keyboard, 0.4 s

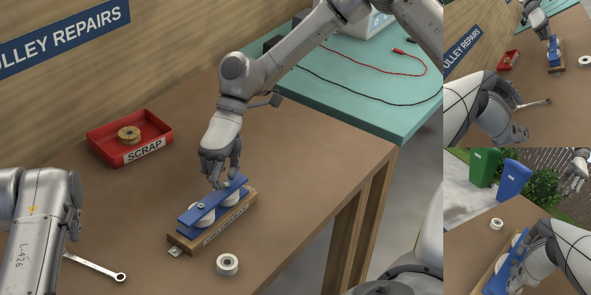R 16 781 882, 8 99 -11, -53 -5 -85, 12, tips 16 31 122, 18 71 124, 7 47 75, -11 44 67. L -251 683 609, 0 100 0, -8 0 -100, 43, tips 14 -21 134, 26 -80 135, 7 -81 135, -11 -43 71. Base. Camera 861, 0 61 79, 100 -1 0

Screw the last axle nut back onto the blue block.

R> r1 q47 middle 0 0 2 ring 0 0 2
